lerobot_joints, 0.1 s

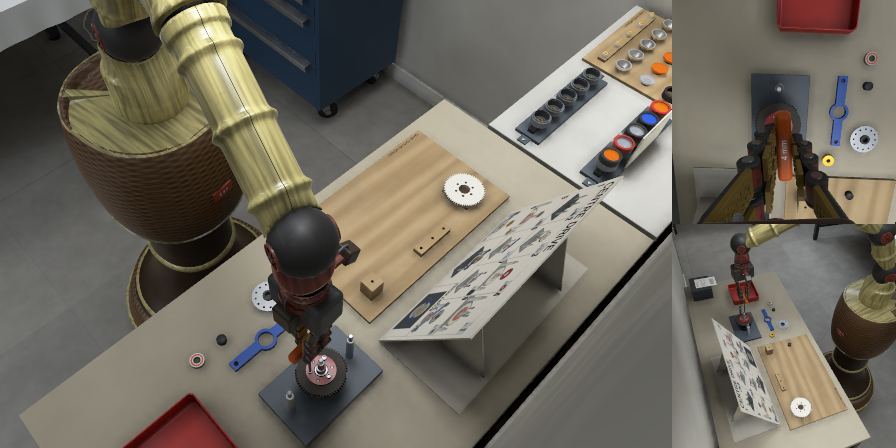R joints 21 26 23 70 0 61 73, 666 -246 202, 0 -1 -100, -100 6 0, 14. Torso joints 245. Base. Camera 908 -507 1039, -34 45 -83, 79 61 1
{"j1.pos": 21.1, "j2.pos": 25.7, "j3.pos": 22.6, "j4.pos": 70.3, "j5.pos": -0.4, "j6.pos": 60.9, "j7.pos": 72.7, "grip.pos": 11, "t1.pos": 244.6, "forward.pos": 0.0, "left.pos": 0.0, "turn_left.pos": 0.0}

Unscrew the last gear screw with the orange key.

{"j1.pos": 21.1, "j2.pos": 25.9, "j3.pos": 22.6, "j4.pos": 70.2, "j5.pos": -0.4, "j6.pos": 61.0, "j7.pos": 83.3, "grip.pos": 0, "t1.pos": 244.7, "forward.pos": 0.0, "left.pos": -0.1, "turn_left.pos": 0.0}
